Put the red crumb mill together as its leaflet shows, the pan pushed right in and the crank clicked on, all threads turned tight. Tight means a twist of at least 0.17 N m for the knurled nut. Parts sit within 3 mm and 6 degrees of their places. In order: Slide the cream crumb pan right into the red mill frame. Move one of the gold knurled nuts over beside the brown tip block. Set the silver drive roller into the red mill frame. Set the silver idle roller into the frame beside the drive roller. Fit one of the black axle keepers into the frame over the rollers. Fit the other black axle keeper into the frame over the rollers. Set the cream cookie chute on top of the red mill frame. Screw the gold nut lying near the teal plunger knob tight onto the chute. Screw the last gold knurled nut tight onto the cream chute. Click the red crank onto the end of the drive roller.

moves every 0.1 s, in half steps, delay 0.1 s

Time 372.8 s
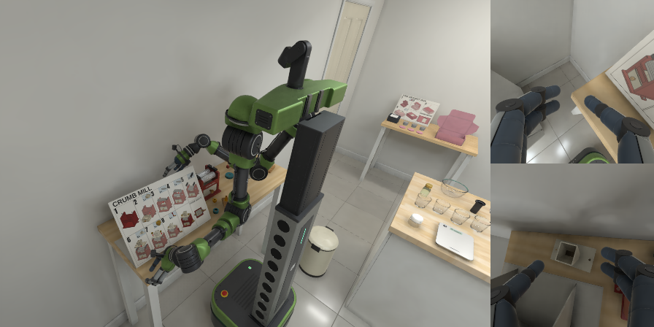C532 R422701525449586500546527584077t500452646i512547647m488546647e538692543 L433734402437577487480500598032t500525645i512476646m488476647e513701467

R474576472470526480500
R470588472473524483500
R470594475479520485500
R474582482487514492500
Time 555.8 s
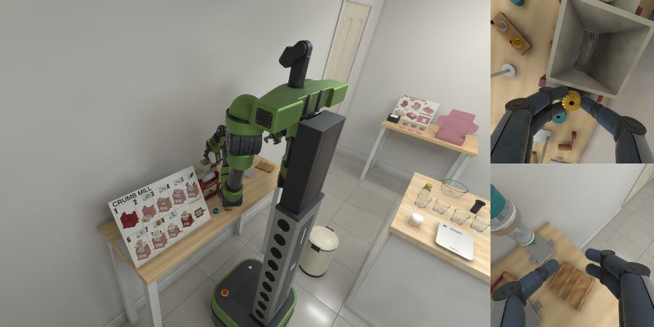C532 R565697640489577563599501517036t500473645i512526646m488526646e579701536 L473703563500600499420500560013t500517643i512486645m488488645e503698484

L498496494503534500500t500477488i500521490m500517492
Lt500475486i500523489m500518491
hold
hold
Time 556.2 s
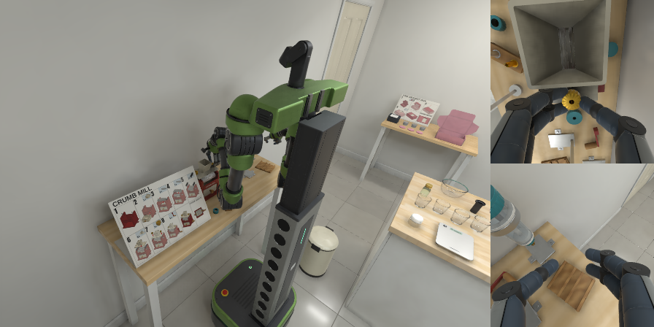C532 R565697640489577563599501517036t500473645i512526646m488526646e579701536 L473703564500600500434499575012t500517643i512486645m488489644e503699483

Lt500481491i500518492m500513494
Lt500493498i500506498m500505498
Lt500501500i500499500m500499500
Lt500502500i500498500m500498500
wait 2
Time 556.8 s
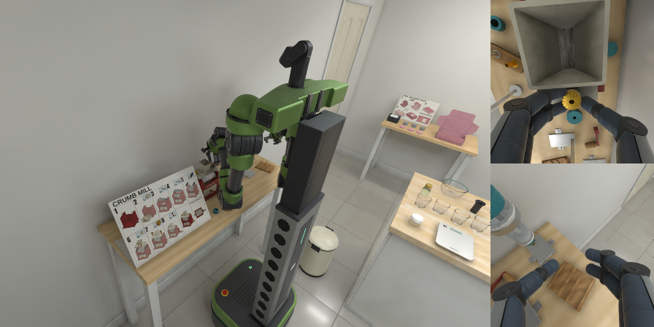C532 R565697640489577563599501517036t500473645i512526646m488526646e579701536 L473703564500600501434499575017t500519643i512484646m488486645e503699483

L498500494500496500500
L499500496500466500500
L499500496500434500500
L499500496500410500500m500502499
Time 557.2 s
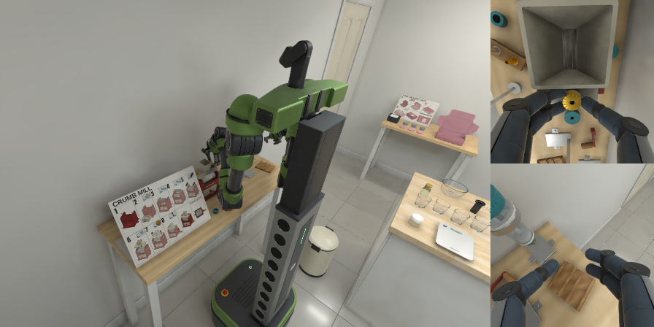C532 R565697640489577563599501517036t500473645i512526646m488526646e579701536 L473703563500600501423499563018t500520643i512484645m488485645e503698484

L498498497500408500500t500499499
L499498498500434500500
Lt500498499
Lm500505498
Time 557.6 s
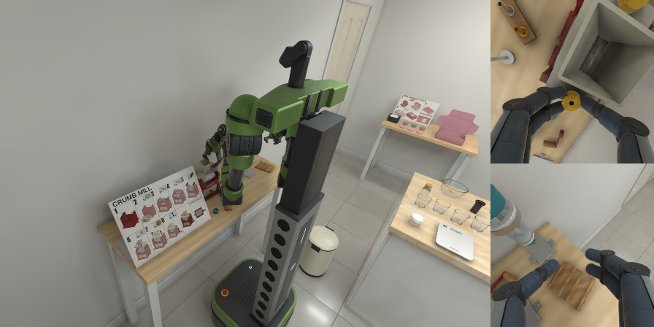C532 R565697640489577563599501517036t500473645i512526646m488526646e579701536 L473703563500600501404500527019t500520642i512483645m488484645e504697488

Lt500506503i500501501m500498501
Li500502501
Li500503501m500497501
Lt500490497i500507497m500508497
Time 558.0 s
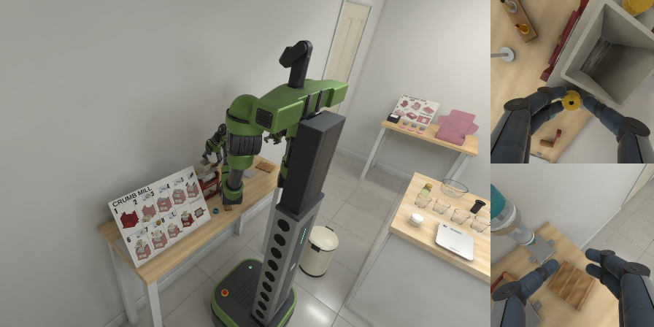C532 R565697640489577563599501517036t500473645i512526646m488526646e579701536 L473703563500600501403499525024t500524645i512484646m488482646e504697489

Lt500475490i500517492m500518493
Lt500467483i500524487m500526488
Lt500473485
Lt500473486i500524489m500525489
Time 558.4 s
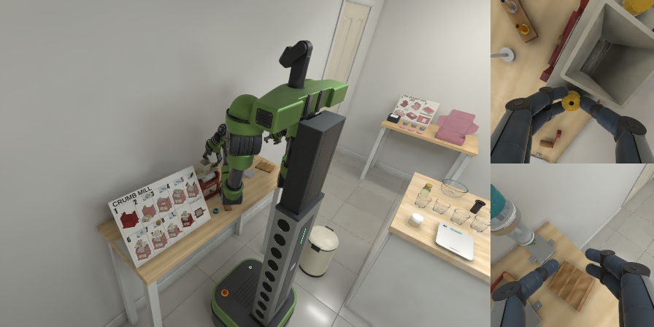C532 R565697640489577563599501517036t500473645i512526646m488526646e579701536 L472703563500600500403500525014t500517642i512486645m488485645e504697489

hold
Lm500526488
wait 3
L502498499500516500500
L502498499500534500500
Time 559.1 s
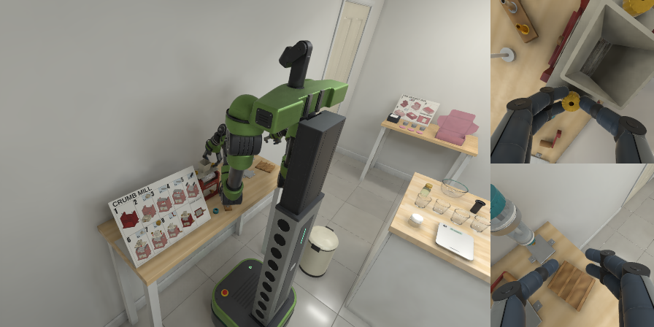C532 R565697640489577563599501517036t500473645i512526646m488526646e579701536 L473703563500600500404500527014t500517643i512487645m488485645e504697489

L502498499501546502500
L500498497501550502500
L500498497501550502500
L500498497500550503500
